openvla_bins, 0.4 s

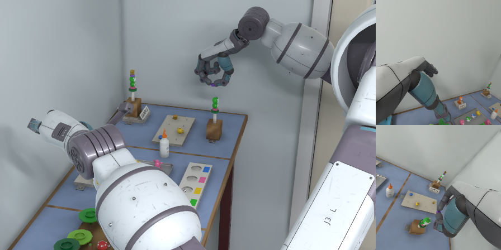R 80 -129 2011, -3 89 46, -87 -25 42, 1, tips 24 42 134, 27 71 136, 9 56 79. L -242 29 1343, 5 22 97, 90 42 -14, 119, tips 21 13 152, 30 -130 154, 6 -130 154. Base. Camera 1762, 2 -89 -45

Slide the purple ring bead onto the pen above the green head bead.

136 131 120 128 126 127 1 128 126 129 128 130 129 128 128 127 128 128 128 128 128 128 255 128 128 128 128 128 128 128 128 128 128 128 128
